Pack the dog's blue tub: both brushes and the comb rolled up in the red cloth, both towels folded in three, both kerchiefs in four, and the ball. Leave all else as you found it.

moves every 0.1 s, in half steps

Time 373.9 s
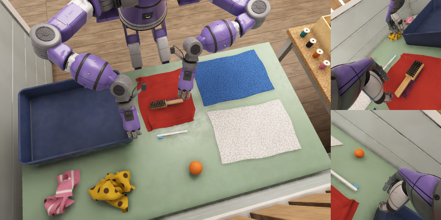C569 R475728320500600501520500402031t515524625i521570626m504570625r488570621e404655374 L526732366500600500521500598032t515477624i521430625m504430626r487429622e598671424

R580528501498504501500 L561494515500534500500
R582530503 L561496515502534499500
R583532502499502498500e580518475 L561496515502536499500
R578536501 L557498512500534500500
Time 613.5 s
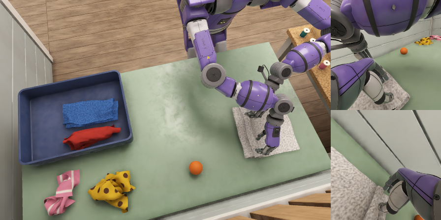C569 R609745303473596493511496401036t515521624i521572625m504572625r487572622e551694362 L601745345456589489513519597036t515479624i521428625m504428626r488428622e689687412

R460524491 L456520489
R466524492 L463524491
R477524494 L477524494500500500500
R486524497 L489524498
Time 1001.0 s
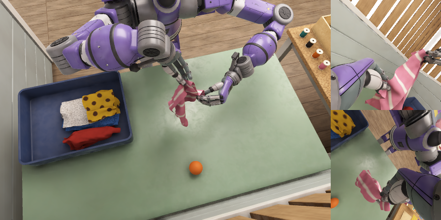C569 R517659337554571456500553585000t514542625i523551626m504553626r487547622e431639351 L538694340404525490494516598000t515456625i522446626m503452626r487453622e627685428

R491510487519518489500 L520478494489506488500
R492510488518518490500 L519480492492506488500
R494512487518516490500 L520478491492504488500
R495510489519516489500 L520476491492504488500
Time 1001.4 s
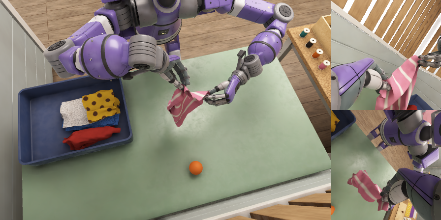C569 R516662335554573459515540591000t514542625i523551626m504553626r487547622e426644351 L543690339406534492500523597000t515456625i522446626m503452626r487453622e628685429

R498508489519518489500 L519476492494502487500
R498508489518516490500 L519476492494500487500
R499510488518516490500 L520474494492498488500
R502510489518516488500 L520476494493498490500
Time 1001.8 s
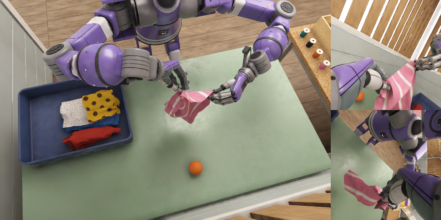C569 R516664333555575462529525592000t514542625i522551626m504553627r487547622e423648351 L547685337409541490502528596000t515456625i522446626m503452626r487453622e628682429

R502508489519518489500 L520474494495496489500
R503508491520518491500 L518472495495496489500
R503508491519516492500 L517472496495496489500
R503508491519516492500 L518472495494494487500
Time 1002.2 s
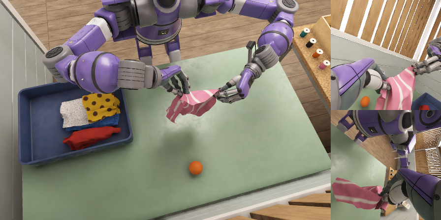C569 R516665331555576466542509590000t514542625i522551626m504553627r487547622e421652351 L551679336414549485502531595000t515456625i522446626m503452626r487453622e629678430

R506506491519518492500 L517472493495492486500
R506506491520518494500 L515472494497492488500
R506506491522516493500 L517472496495492489500
R507506493522516493500 L517472496494492487500
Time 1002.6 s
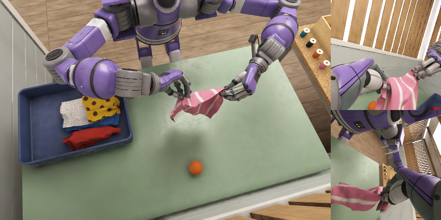C569 R518667329556578471554492584000t513542625i522551626m504553627r487547622e420655351 L555673334420556478499535594000t515456625i522446626m503453626r487453622e630674430

R507506493520516494500 L515472497495490486500
R509506492521516495500 L512470497495490486500
R509504492521516495500 L512470497495490486500
R512504492521516495500 L514472495497488488500
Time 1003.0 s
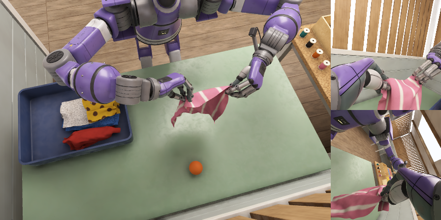C569 R520668327555580477563478574000t513542625i522551626m504553627r487547622e419657351 L559667333428563470495538592000t516456625i522446626m503453626r487453622e630671430

R512506492521516495500 L515470497497488488500
R513506494521516495500 L513470498495488486500
R513504494521516495500 L511470498495488486500
R513504494521516495500 L511470498495486486500
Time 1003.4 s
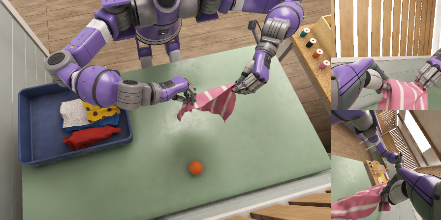C569 R522669326555582484570464561000t513542625i522551626m504553627r487547622e419659351 L562661332438568462490542590000t516455625i522446626m503453625r487453622e630668430

R515504494521516495500 L511470498495486486500
R514502495519514497500 L511472498497488488500
R508502497512508497500 L506482498499492491500
hold
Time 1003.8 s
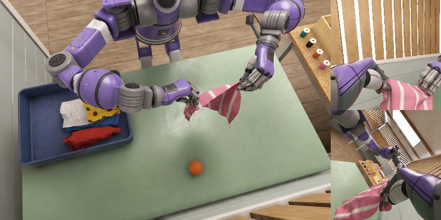C569 R525670325556582489574456551000t513542625i522551626m504553627r487547622e420660350 L564656332446572456487544589000t516455625i522446626m503453625r487453622e629666427

R500500500500502500500
hold
hold
hold
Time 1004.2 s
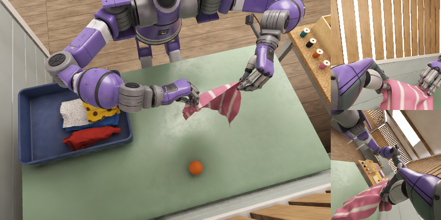C569 R525670325556582488575456550000t513542625i522551626m504553627r487547622e419660350 L564656332446572456487544589000t516455625i522446626m503453625r487453622e629666427

hold
hold
hold
hold
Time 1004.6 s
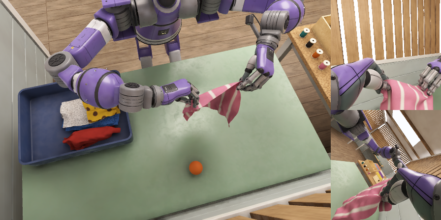C569 R525670325556582488575456550000t513542625i522551626m504553627r487547622e419660350 L564656332446572456487544589000t516455625i522446626m503453625r487453622e629666427

hold
hold
hold
hold
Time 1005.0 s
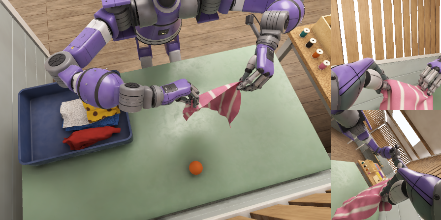C569 R525670325556582488575456550000t513542625i522551626m504553627r487547622e419660350 L564656332446572456487544589000t516455625i522446626m503453625r487453622e629666427

hold
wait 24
R503502501t504522491i497488495m500492496r500503501
R506506501502500499500t503504497i498502499m500504498r500509500
R506508501503502498500t502484500i499517501m500514500r498526502e498498501
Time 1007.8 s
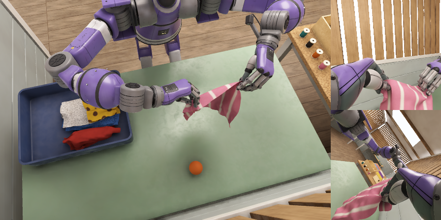C569 R525670326556582489574456550000t512542624i521552626m503554626r487550622e420660350 L564656332446572456487544589000t516455625i522446626m503453625r487453622e629666427

R503508501505504497500t503478500i500520500m501518499r499523500
R501508502505504497500t502478501i500519499m501516500r501515499
R501512502505504497500t500489500i500509499m500508499
R500510500503504498500t500497500i500502499
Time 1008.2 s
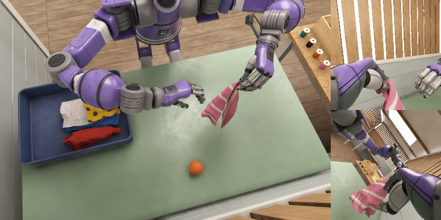C569 R526672326558581490575452546038t515520624i521574625m504573625r487573622e418661351 L564656332446572456487544589000t516455625i522446626m503453625r487453622e629666427

R500508500505504497500r500501500
R500510500505504497500
R500510500505506497500
R500510500507506496500
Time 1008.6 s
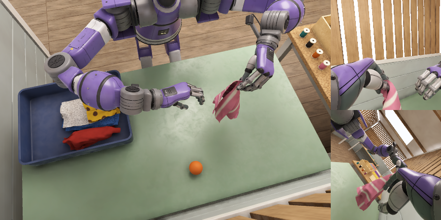C569 R526674326560580490575449542038t515520624i521573625m504574625r487573622e417662352 L564656332446572456487544589000t516455625i522446626m503453625r487453622e629666427

R497514499508508494500
R493518497513512491500
R488522496521518488500
R484522494525520488500
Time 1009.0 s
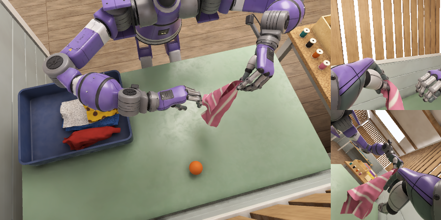C569 R525678325564577493575440529038t515520624i521573625m504574625r487573622e413667354 L564656332446572456487544589000t516455625i522446626m503453625r487453622e629666427

R482520495527520489500 L500500500
R482520495525520490500
R482520495525518490500
R482518495527518489500
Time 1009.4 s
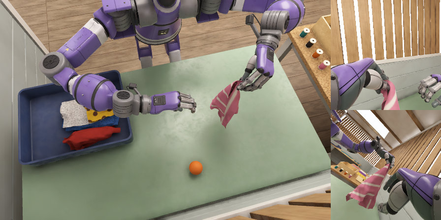C569 R521682324569572498572431505038t515520624i521573625m504574625r487573622e407671358 L564656332446572456487544589000t516455625i522446626m503453625r487453622e629666427

R482518495527518489500
R483520497527518489500
R485520496526518492500
R485520496527518494500
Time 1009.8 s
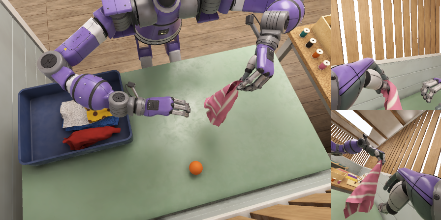C569 R517686324574567502566427480038t515520624i521573625m504574625r487573622e403675363 L564656332446572456487544589000t516455625i522446626m503453625r487453622e629666427

R486520497529516493500
R488522496529516493500
R492524496530514494500
R495524496531512496500
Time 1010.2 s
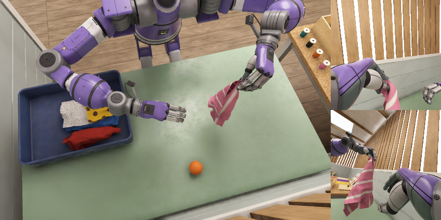C569 R515691323578562507558431457038t515520624i521573625m504574625r487573622e400677366 L564656332446572456487544589000t516455625i522446626m503453625r487453622e629666427

R496524498532512498500
R496524498532512498500
R496524498531510496500
R499526498531508496500
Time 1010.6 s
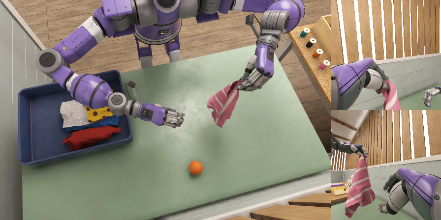C569 R514696323581557515552442437038t515520624i521573625m504574625r487573622e399677367 L564656332446572456487544589000t516455625i522446626m503453625r487453622e629666427

R498524497531508496500
R499522498533508495500
R497524499533508495500
R499524498533506495500
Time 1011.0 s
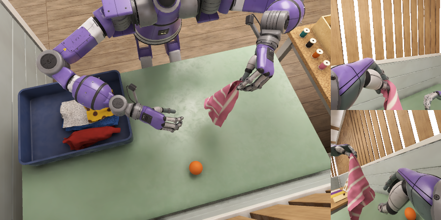C569 R514700323584549523546458422038t515520624i521573625m504574625r487573622e399678367 L564656332446572456487544589000t516455625i522446626m503453625r487453622e629666427

R498522497533504495500
R498522497533504495500
R499524498533504495500
R499524498533504495500
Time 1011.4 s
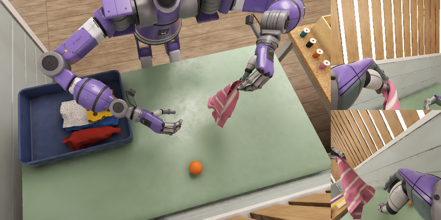C569 R514705323587538531542477412038t515520624i521573625m504574625r487573622e400679367 L564656332446572456487544589000t516455625i522446626m503453625r487453622e629666427

R499522498533504495500
R499522498534502494500
R499522498532500493500
R499514498519500497500
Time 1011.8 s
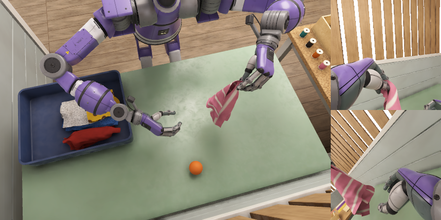C569 R514709322589525538540497408038t515520624i521573625m504574625r487573622e401681366 L564656332446572456487544589000t516455625i522446626m503453625r487453622e629666427

hold
hold
hold
hold
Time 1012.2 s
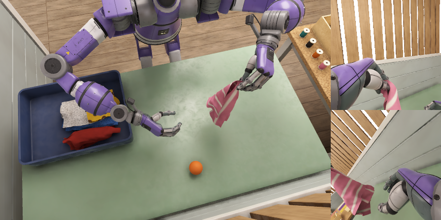C569 R514710322589524539540500408038t515520624i521573625m504574625r487573622e401681365 L564656332446572456487544589000t516455625i522446626m503453625r487453622e629666427

hold
hold
hold
hold
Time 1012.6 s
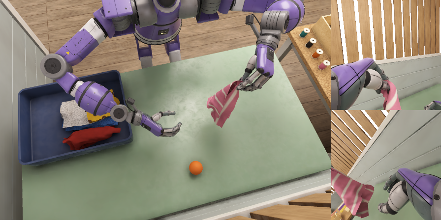C569 R514710322589524539540500408038t515520624i521573625m504574625r487573622e401681365 L564656332446572456487544589000t516455625i522446626m503453625r487453622e629666427

hold
hold
hold
hold
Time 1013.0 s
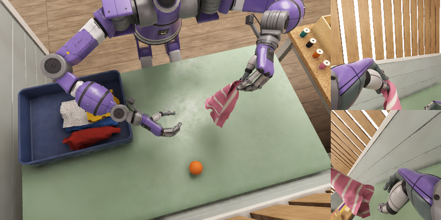C569 R514710322589524539540500408038t515520624i521573625m504574625r487573622e401681365 L564656332446572456487544589000t516455625i522446626m503453625r487453622e629666427

hold
hold
hold
hold
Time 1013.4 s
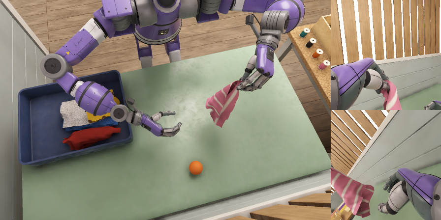C569 R514710322589524539540500408038t515520624i521573625m504574625r487573622e401681365 L564656332446572456487544589000t516455625i522446626m503453625r487453622e629666427

hold
hold
hold
hold
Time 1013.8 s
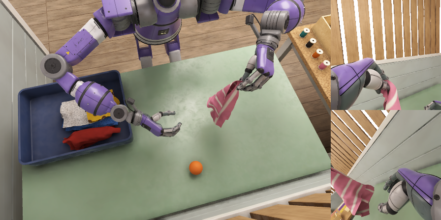C569 R514710322589524539540500408038t515520624i521573625m504574625r487573622e401681365 L564656332446572456487544589000t516455625i522446626m503453625r487453622e629666427

hold
hold
hold
hold
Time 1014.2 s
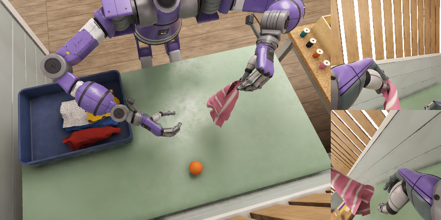C569 R514710322589524539540500408038t515520624i521573625m504574625r487573622e401681365 L564656332446572456487544589000t516455625i522446626m503453625r487453622e629666427

hold
hold
hold
hold
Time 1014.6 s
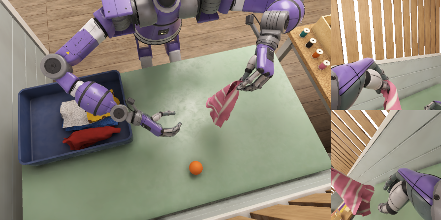C569 R514710322589524539540500408038t515520624i521573625m504574625r487573622e401681365 L564656332446572456487544589000t516455625i522446626m503453625r487453622e629666427

hold
hold
hold
hold
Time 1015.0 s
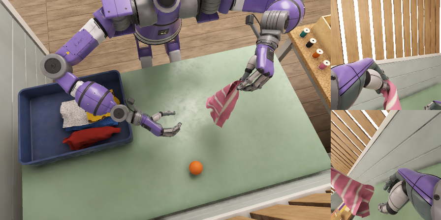C569 R514710322589524539540500408038t515520624i521573625m504574625r487573622e401681365 L564656332446572456487544589000t516455625i522446626m503453625r487453622e629666427

hold
hold
hold
L500500500496506493500
L500500500490510485500
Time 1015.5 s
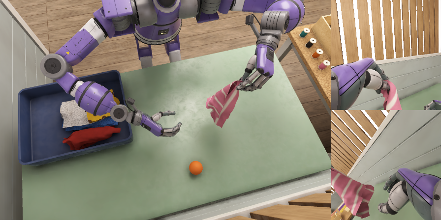C569 R514710322589524539540500408038t515520624i521573625m504574625r487573622e401681365 L564656332447573456490546588000t516455625i522446626m503453625r487453622e629666427

L501500502488512482500
L501500502489512481500
L500498500489512481500
L498498501489512481500
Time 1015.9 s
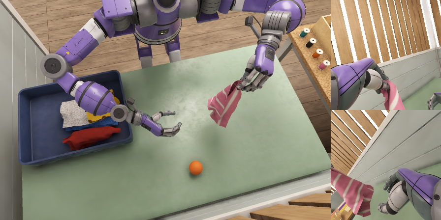C569 R514710322589524539540500408038t515520624i521573625m504574625r487573622e401681365 L564656332454576454504554584000t516455625i522446626m503453625r487453622e629666428

L501500502489512481500
L501500502489512481500
L500500500489514481500
L500500500489514481500
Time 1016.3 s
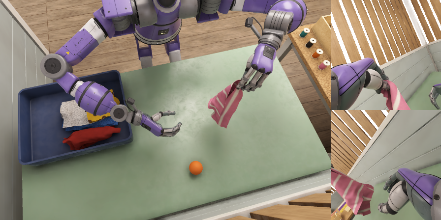C569 R514710322589524539540500408038t515520624i521573625m504574625r487573622e401681365 L565656332461578452521558578000t516455625i522446626m503453625r487453622e629666427

L500500500489512481500
L498500501491512480500
L498500501491514480500
L500498500492514481500
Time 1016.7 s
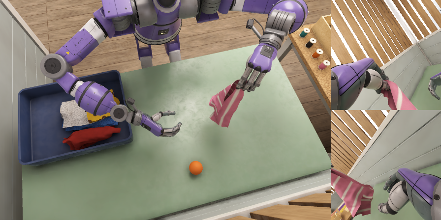C569 R514710322589524539540500408038t515520624i521573625m504574625r487573622e401681365 L565656332467580450535560572000t516455625i522446626m503453625r487453622e629666426

L500500500492512481500
L498500501491512480500
L498500501491514480500
L498498501491514480500
